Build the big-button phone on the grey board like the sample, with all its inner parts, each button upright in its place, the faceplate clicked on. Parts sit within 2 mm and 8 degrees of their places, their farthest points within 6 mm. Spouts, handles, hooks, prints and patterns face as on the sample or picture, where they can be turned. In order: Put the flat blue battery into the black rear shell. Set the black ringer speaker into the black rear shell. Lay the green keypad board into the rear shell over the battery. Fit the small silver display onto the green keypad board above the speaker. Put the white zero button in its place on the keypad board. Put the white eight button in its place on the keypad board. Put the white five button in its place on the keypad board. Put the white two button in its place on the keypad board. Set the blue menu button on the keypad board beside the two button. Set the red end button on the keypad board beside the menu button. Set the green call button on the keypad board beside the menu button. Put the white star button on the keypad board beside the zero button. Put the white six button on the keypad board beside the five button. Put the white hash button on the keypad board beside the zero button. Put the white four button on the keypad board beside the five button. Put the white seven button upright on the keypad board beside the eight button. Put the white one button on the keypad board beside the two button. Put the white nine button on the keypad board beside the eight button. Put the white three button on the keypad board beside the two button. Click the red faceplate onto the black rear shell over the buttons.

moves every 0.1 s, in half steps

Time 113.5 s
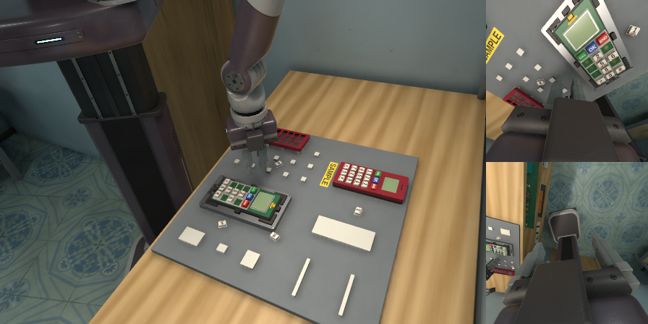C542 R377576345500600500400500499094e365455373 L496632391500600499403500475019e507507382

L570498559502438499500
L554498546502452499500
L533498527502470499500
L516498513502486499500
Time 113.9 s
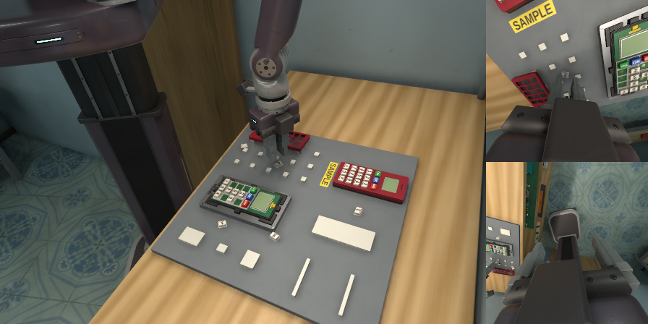C542 R377576345500600500400500499094e365455372 L506632399500600499415500448019e513506397

L504498505
L501498502500498500500
hold
hold
hold
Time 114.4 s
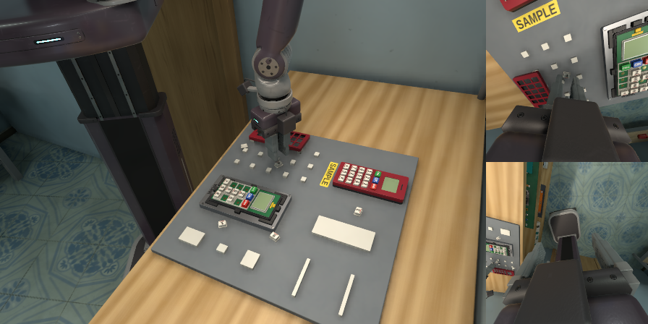C542 R377576345500600500400500499094e365455373 L506632399500600500416500445019e513506397

L498510501
L497520500500502500500
L497528500
L498528501
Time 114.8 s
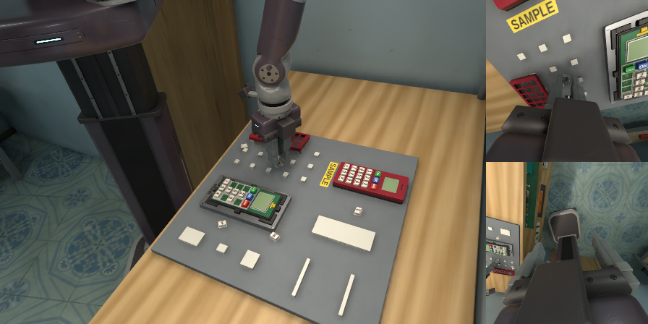C542 R377576345500600500400500499094e365455373 L506636399500600500416500446019e514510397

L498520501
L500508500
L498502501
hold
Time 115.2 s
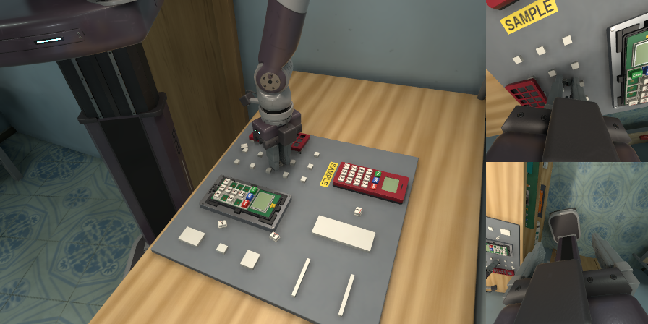C542 R377576345500600500400500499094e365455373 L506639399500600500416500446019e514513397

hold
L498498501500500500492
hold
hold
hold
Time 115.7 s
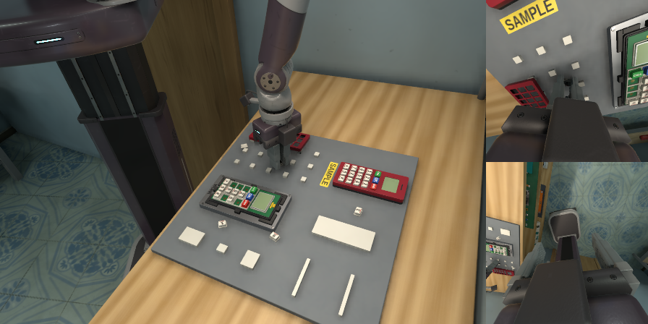C542 R377576345500600500400500499094e365455373 L506639399500600500416500446014e514513397

L497498500499500498496
hold
hold
hold
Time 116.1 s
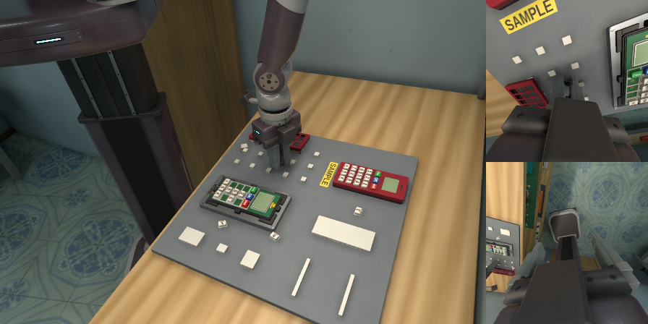C542 R377576345500600500400500499094e365455373 L506639399500600499416500446014e514513397

L498486501
L498472501
L492460496500496500500
L481458487500488500500
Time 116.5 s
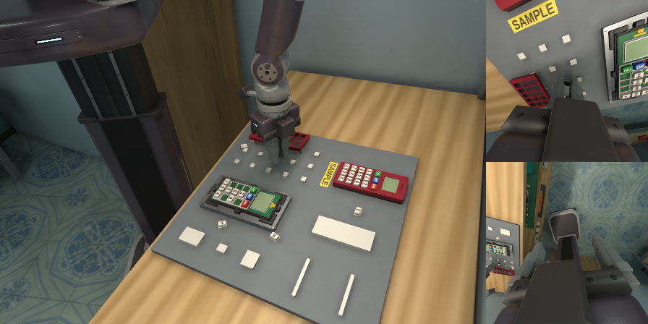C542 R377576345500600500400500499094e365455372 L506633398501600499417500444014e513508397

L461470465501474502500
L440486446501460502500
L427496433500450500500
L427500433499450498500
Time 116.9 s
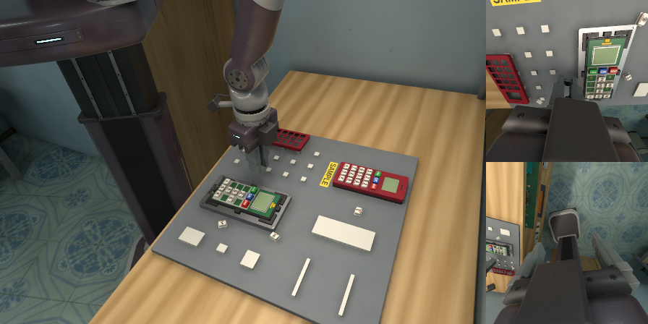C542 R377576345500600500400500499094e365455373 L493631386501600501437501422014e506505382

L438500445498458501500
L454500460498468501500
L472504479498482501500
L485508492497492500500
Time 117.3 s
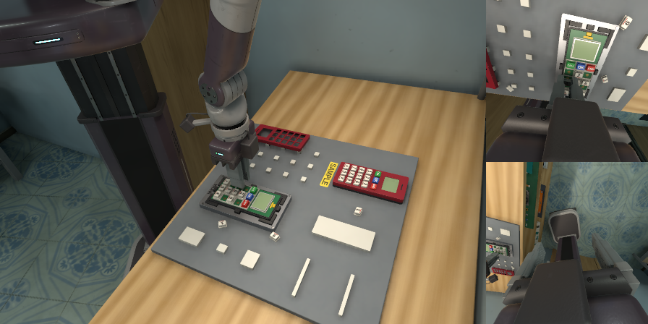C542 R377576344500600501400500499094e365455373 L485631379500600501453501412014e497506368

L496508498
L498508501
hold
hold
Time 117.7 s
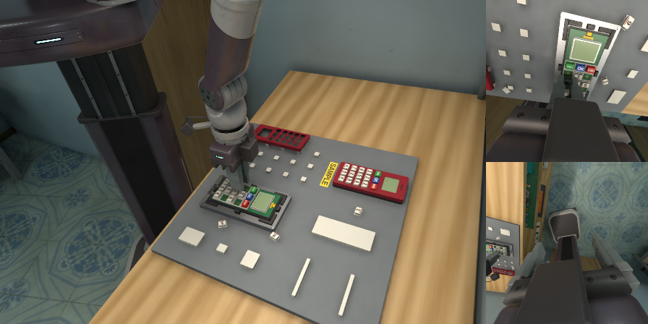C542 R377576345500600500400500499094e365455373 L485633379500600500454500411014e497508368

hold
L497500503
hold
L498500501
L498500501
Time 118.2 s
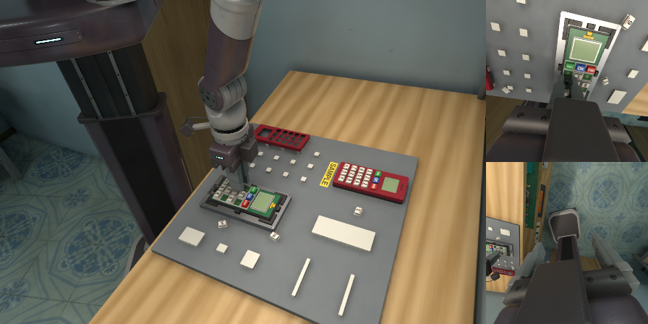C542 R377576345500600500400500499094e365455373 L485633379500600500454500411014e497508368

hold
hold
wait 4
L498500501500498500510
L498500501500498500505
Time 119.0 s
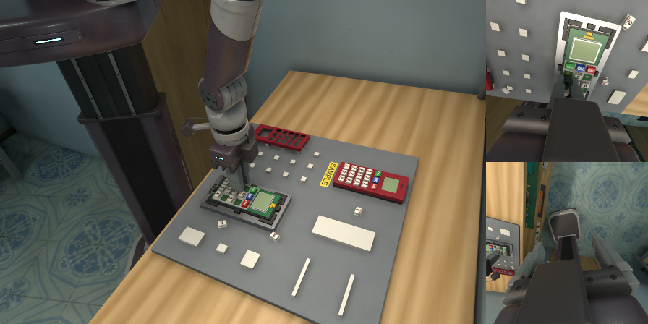C542 R377576345500600500400500499094e365455373 L485634379500600500454500411023e497509368

L498500501500500500500
hold
hold
L497498503
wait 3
L498494501
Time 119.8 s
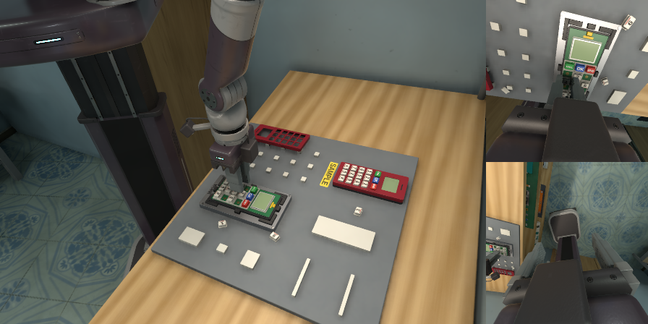C542 R377576344500600501400500499094e365455373 L485634379500600500454500411019e497509368

L497490503500498500506
L498490507500492500500
L499494514500480500500
L498498533500454500500
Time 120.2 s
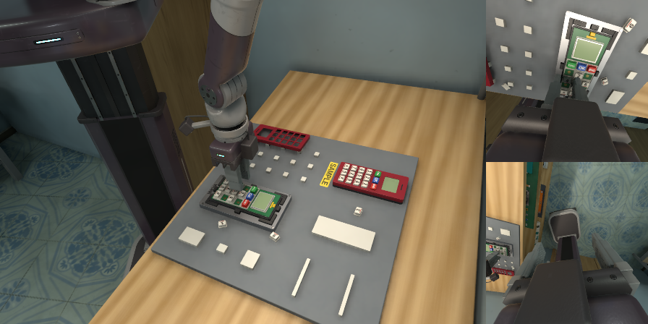C542 R377576344500600501400500499094e365455373 L485632380500600500461500408025e497507369

L500498550500426500500
L500498562500408500500
L499498568500398500500
L499498568502394499500
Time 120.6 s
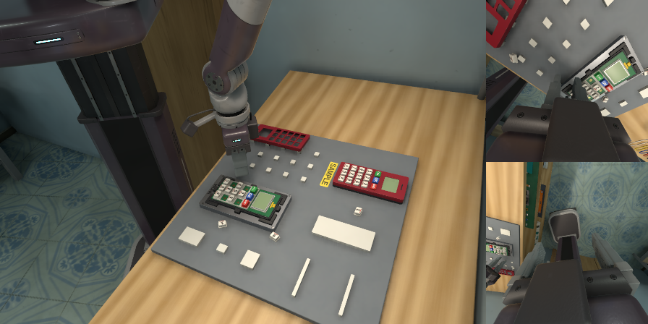C542 R377576345500600501400500499094e365455373 L485632392500600500523500403025e505509382

L498498567502394499500
Re498500501 L499498568502394499500e534510591
L501498570502392499500
L501498567502396499500
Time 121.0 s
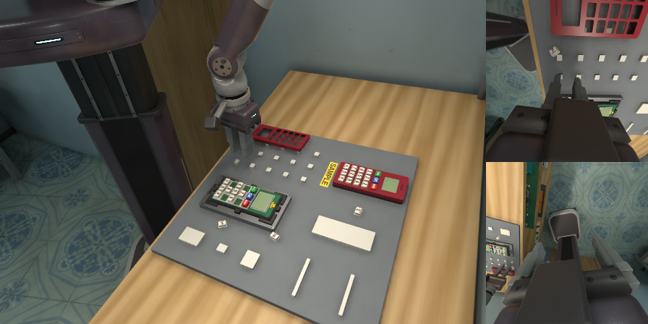C542 R377576345500600501400500499094e365455373 L486632406500600500585500447025e512511401

L501500564500402500500
L501500554500416500500
L498498541502436499500
L496498524502462499500
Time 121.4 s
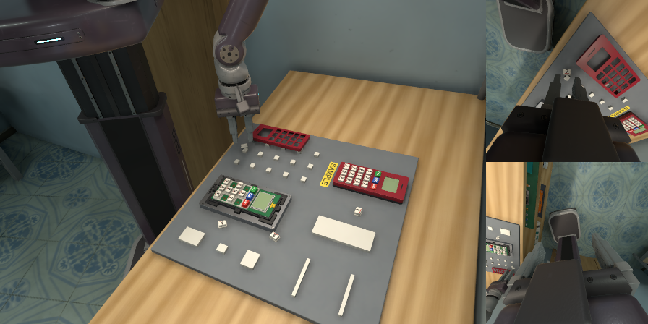C542 R377576345500600500400500499094e365455373 L486632417500600499600500506025e513511420

L497498513501482502500
L500500503501494502500
hold
hold
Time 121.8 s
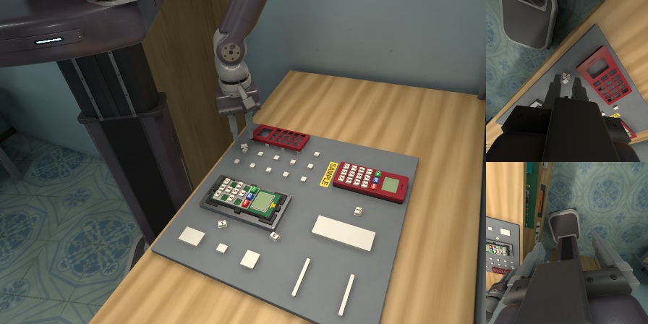C542 R377576345500600500400500499094e365455373 L486632419500600500599500515025e512511422

hold
L497504500
L497510497
L497518497
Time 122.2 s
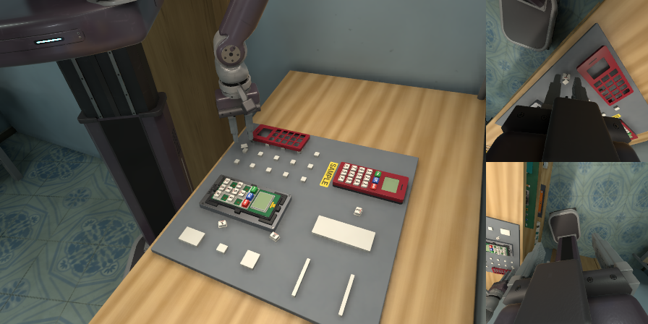C542 R377576345500600500400500499094e365455373 L486634419500600500599500514025e513512421

L497522497
L497522497
L499516498
L498510501
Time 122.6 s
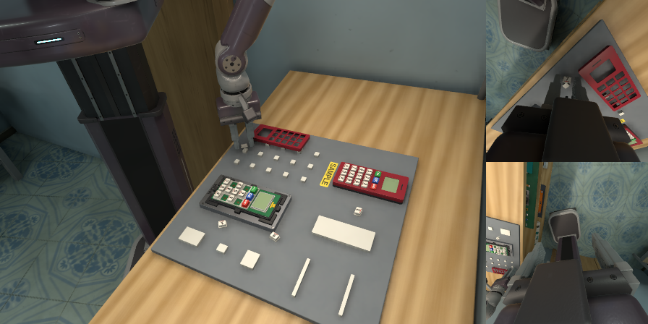C542 R377576345500600500400500499094e365455373 L486638418500600500599500514025e513517420

hold
hold
L497498500499498498488
hold
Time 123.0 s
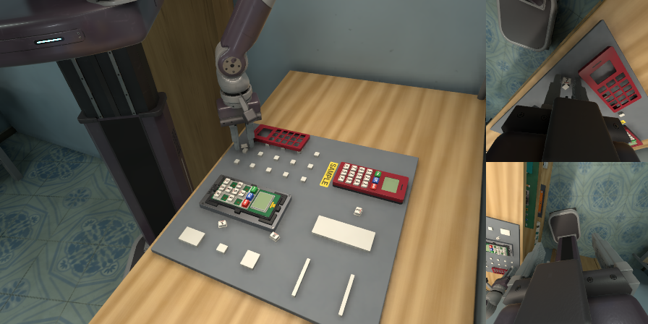C542 R377576345500600500400500499094e365455373 L486639418500600500599500515024e513517421

L498500501500500500500
hold
hold
L496498501502500499496
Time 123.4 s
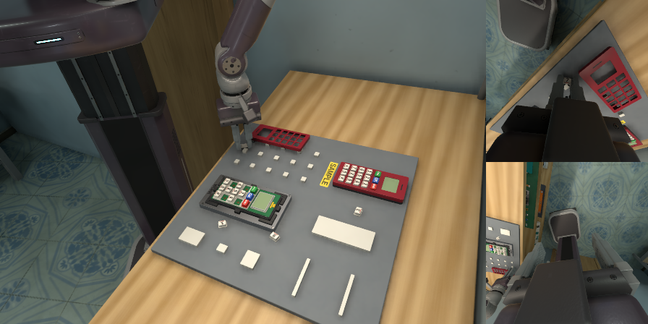C542 R377576345500600500400500499094e365455373 L486639418500600500599500515016e513518421

L494498502
L488498505500500500500
L485498504
L485498504
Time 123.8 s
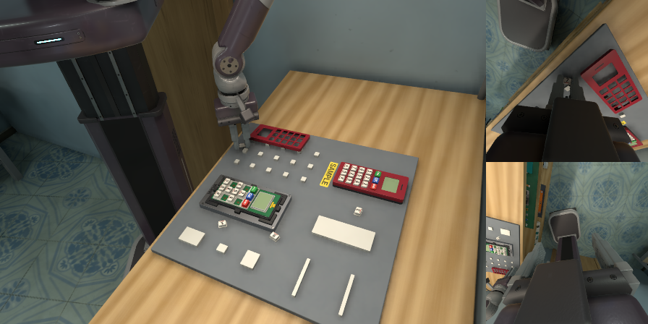C542 R377576345500600500400500499094e365455373 L484639419500600500599500515016e512518422

L488498505
L491500505
L494500502500500500510
L497500500500500500508
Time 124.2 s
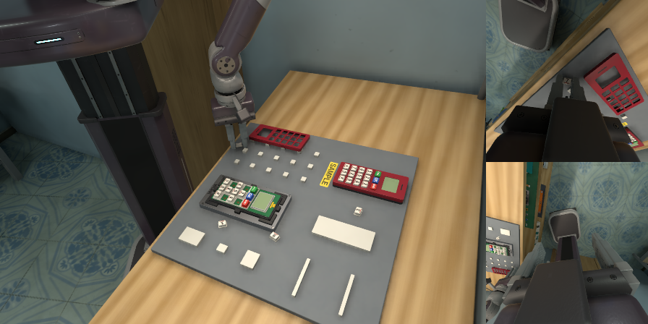C542 R377576345500600500400500499094e365455373 L483639419500600500599500515019e512519423

hold
L498498501
hold
hold
